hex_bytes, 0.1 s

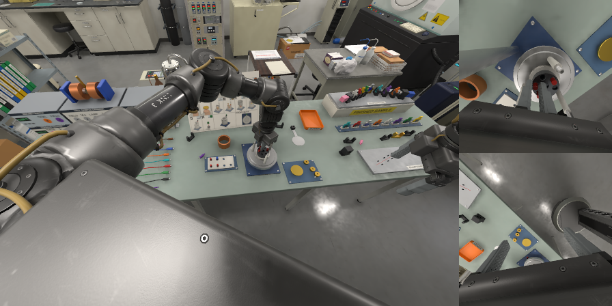R 460 366 191, 0 100 0, -41 0 -91, 110. L 151 591 445, 0 100 0, 58 0 -82, 15. Base. Camera 1548, 0 82 57, 100 0 0

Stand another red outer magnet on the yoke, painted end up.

8008008008008008000007F77F9783800800800DDE800800800
